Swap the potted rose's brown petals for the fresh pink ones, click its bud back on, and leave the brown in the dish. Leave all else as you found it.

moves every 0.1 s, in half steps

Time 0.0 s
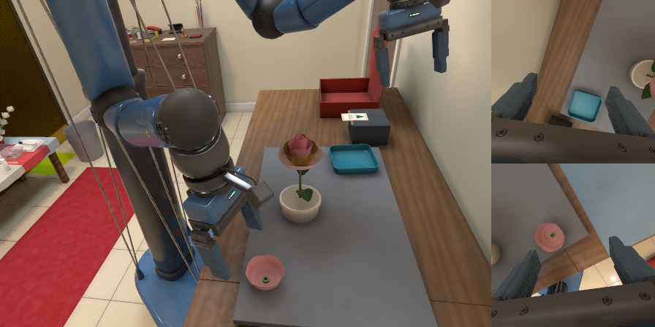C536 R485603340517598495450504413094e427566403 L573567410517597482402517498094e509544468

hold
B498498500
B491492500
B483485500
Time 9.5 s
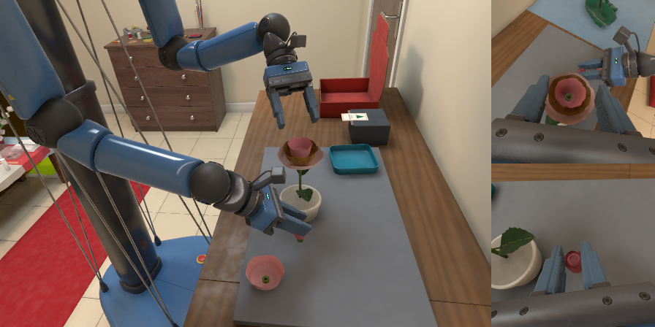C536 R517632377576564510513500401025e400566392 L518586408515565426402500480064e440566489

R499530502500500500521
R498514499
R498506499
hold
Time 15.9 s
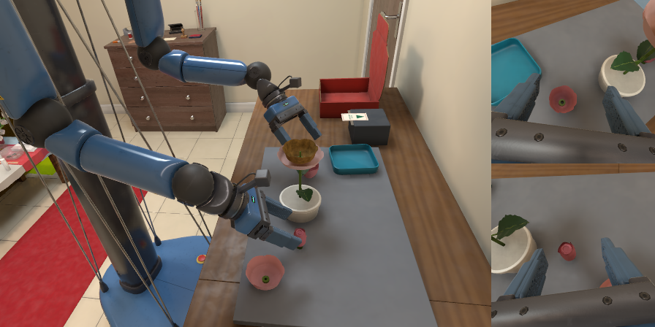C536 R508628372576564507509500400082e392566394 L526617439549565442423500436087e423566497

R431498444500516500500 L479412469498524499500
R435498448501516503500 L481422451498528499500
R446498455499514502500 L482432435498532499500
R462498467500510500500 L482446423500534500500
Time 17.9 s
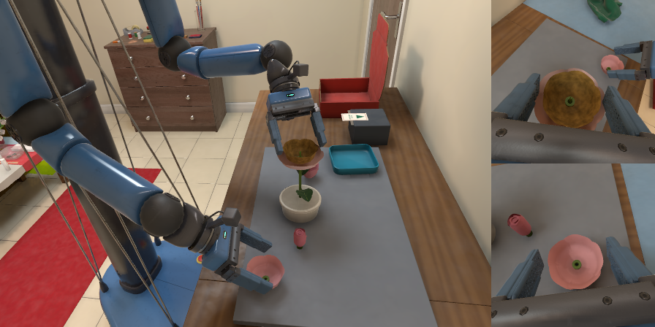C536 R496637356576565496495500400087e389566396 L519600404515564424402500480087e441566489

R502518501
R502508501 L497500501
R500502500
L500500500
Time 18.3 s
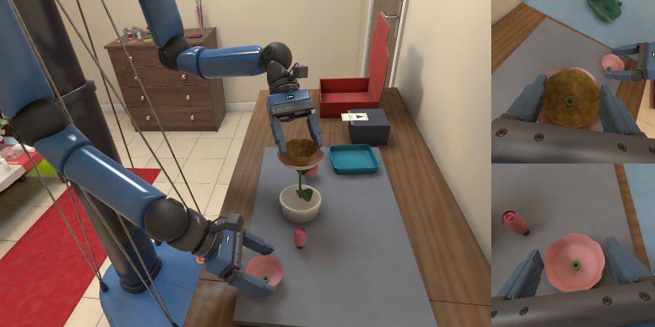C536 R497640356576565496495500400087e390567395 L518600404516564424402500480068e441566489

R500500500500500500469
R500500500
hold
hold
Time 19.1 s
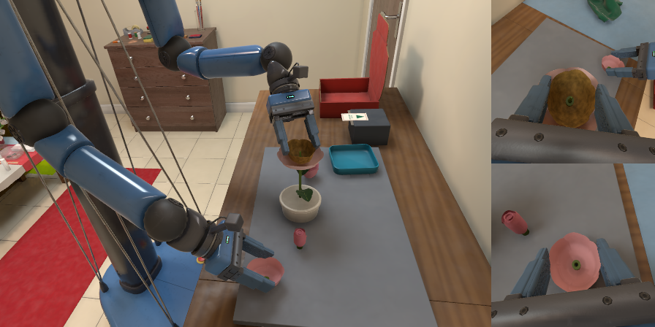C536 R497640356576565496495500400061e390567395 L519600404516563424402500480059e441566489

hold
hold
hold
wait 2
R500488500 L500490500
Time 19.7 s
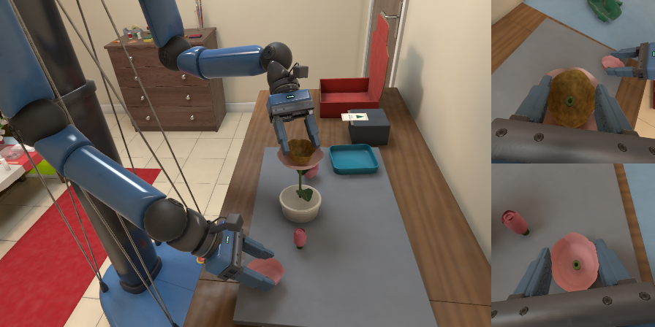C536 R497639356576565496495500400059e390567395 L519600404515564424402500480058e441566489

R501472503 L500478500
R503450511500498500500 L500466500
R507432523500494500500 L500458500
R510422541500490500500 L506458506498498499500
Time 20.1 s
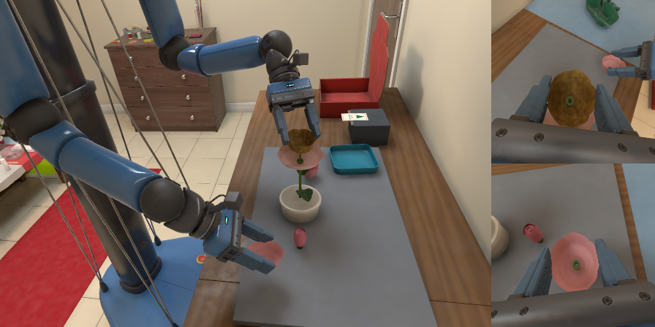C536 R498627360576565498498500400059e386566397 L519592404516563424402500479058e441566488

R515418556500486500500 L512464515500494500500
R515418563500484500500 L531480533500486500500
R517418564501482498500 L548496551500478500500
R517418564501482498500 L562510564500472500500
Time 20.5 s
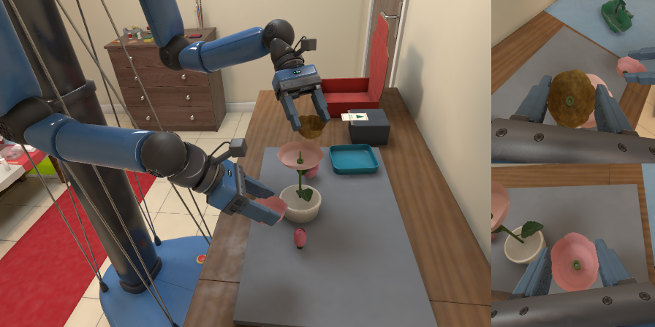C536 R501609373576565508510500401059e382566398 L527589412525563427405500467058e441566489

R516418562502482501500 L567518570500468500500
R514422558502484501500 L566532571500466500500
R512432552500486500500 L564546568501468498500
R510452537500490500500 L563554562501470498500
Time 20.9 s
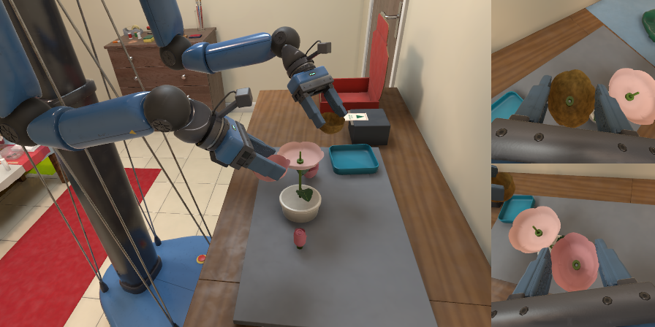C536 R504593386574565516521500402059e383566397 L542597427542563435416500446058e441566491

R508468521501494498500 L559558560500470500500
R504484509 L556564558500472500500
L555568555501472498500
L554568554503472499500
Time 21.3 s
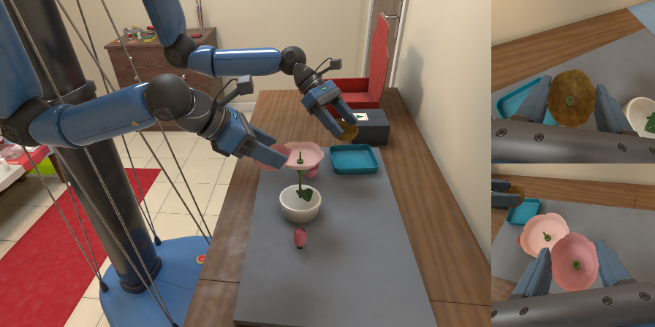C536 R504590388574565517523500403059e385566396 L554612440555563445429500429058e444565491

L552566553502474501500
L547560550500476500500
L541554544500478500500
L530538531500484500500
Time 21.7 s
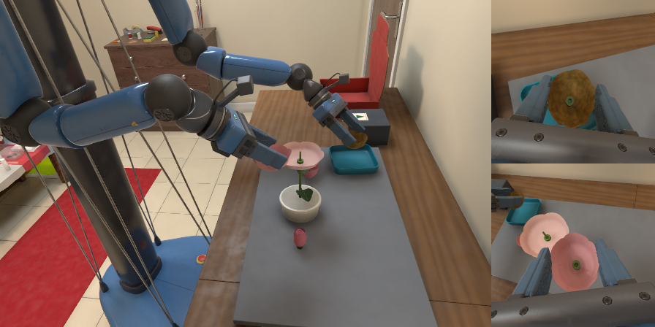C536 R504590387574565517523500403059e384566396 L564625450563563455443499418058e451564491

L519522519500492500500
L508510510501496498500
hold
hold
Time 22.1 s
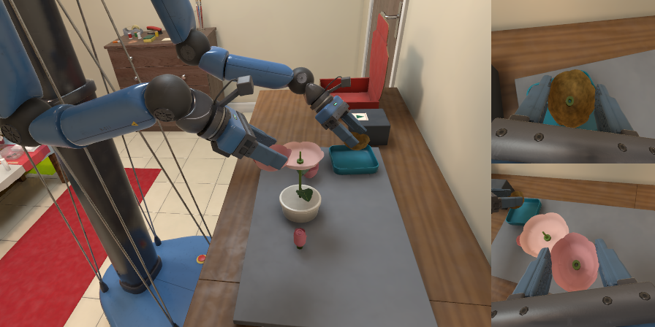C536 R504590387574565517523500403059e384566396 L566627452565563457445500417058e453563491

hold
hold
hold
R508500510500498500500 L498510499
R515500521500494500500 L498524499
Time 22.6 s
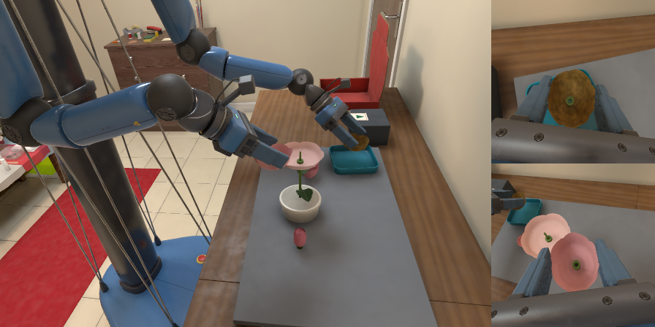C536 R506591389574565518524500403059e385566396 L565628452565563457445500417058e454563491

R529500537500492500500 L500540500
R541500549500488500500 L502548501
R548502555500486500500 L502542501
R548502555500486500500 L500528500502500501526
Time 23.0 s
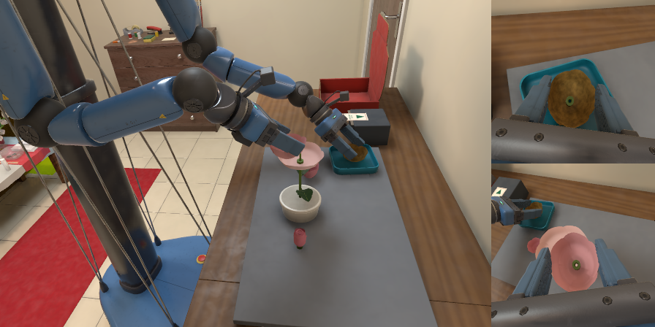C536 R515591400572565525533500405059e393566395 L566637452565563457445500417058e458562490

R541502551500488500500 L500512500
R531506541500490500500
R519514523 L497500501
R506522509
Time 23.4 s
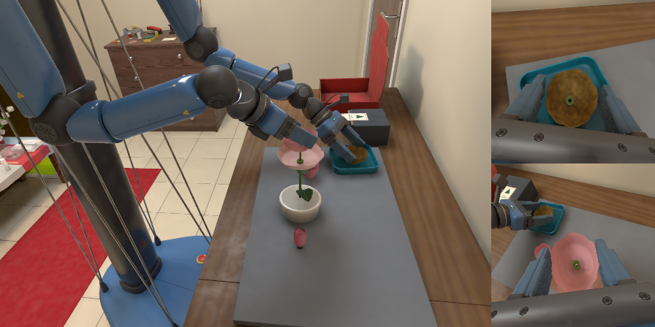C536 R521594407570565529538500408059e400566394 L566638452565563458445500417079e459561490

R500526500
R498528499
R498524499
R498520499500500500528
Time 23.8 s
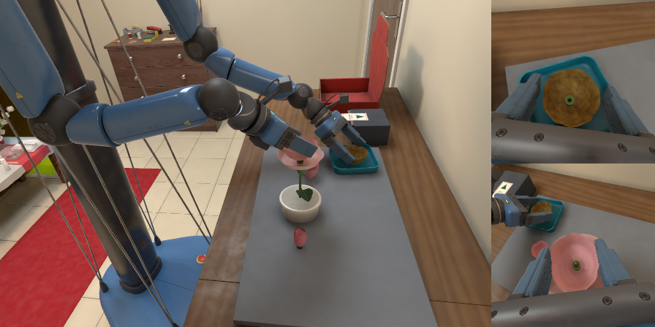C536 R521599407570565529538500408059e400566394 L566638452565564458445500417084e459561490

R500512500
R500504500
hold
hold
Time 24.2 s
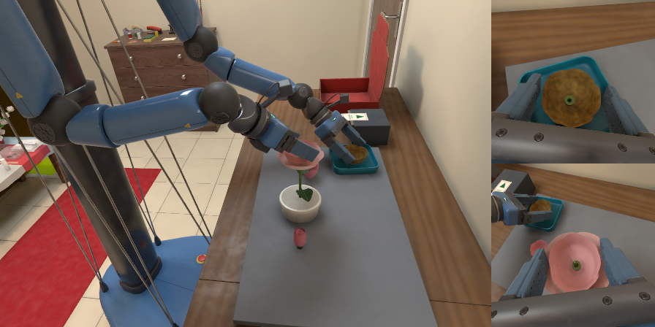C536 R521600407570565529538500407079e400566394 L566638452565564458445500417084e459561490

hold
hold
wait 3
R497488498 L496486502
R493476496500500500460 L493474503500500500480
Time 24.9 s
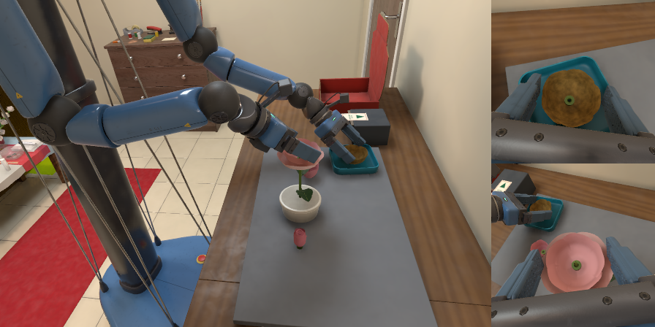C536 R521599407570565529538500408087e399566394 L565637452565564458445500417084e458562490

R487468490500502500460 L480466502499502502500
R480464478500504500460 L464460497499504502500
R471474456500510500465 L439468488500508500500
R464490433500516500500 L417480479500510500500
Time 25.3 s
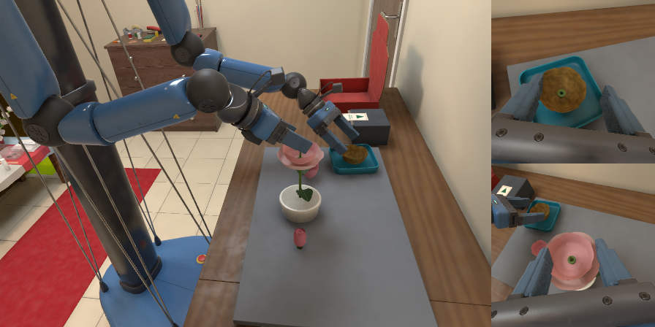C536 R516593401571565526534500406053e396566394 L558630451563564456442500418072e447565492

R458504420500520500500 L402484472500514500500
R460512416501522498500 L397484472500516500500
R469536424499520497500 L404486473500516500500
R483562440498516499500 L416488476500516500500
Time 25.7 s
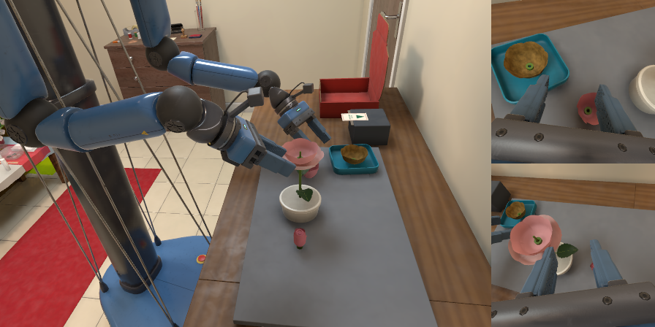C536 R508596384575564515520500402046e387566396 L536626446557565450434500425064e428566496

R498582461500512500500 L439490484499512502500
R510590476500508500500 L462494489499506502500
R514588485500506500500 L484498495
R512578488 L497500498500502500500
